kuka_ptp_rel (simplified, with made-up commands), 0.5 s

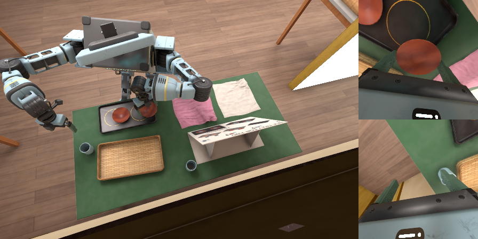R joints 147 45 -95 97 -80 94 -128, 561 -241 131, 11 -1 -99, -1 100 -1, 110. L joints 141 43 -88 136 100 -97 134, 379 169 77, 11 11 -99, -66 75 1, 103. Torso joints 248. Base. Camera 841 342 999, -40 2 -91, -6 100 4

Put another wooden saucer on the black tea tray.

R: PTP_REL {A1 -0.01, A2 0.05, A3 -0.01, A4 0.01, A5 0.00, A6 -0.03, A7 -0.04}
L: PTP_REL {A1 -0.21, A2 -1.49, A3 0.25, A4 1.50, A5 -0.30, A6 0.51, A7 0.94}
L: GRIP(82.0)
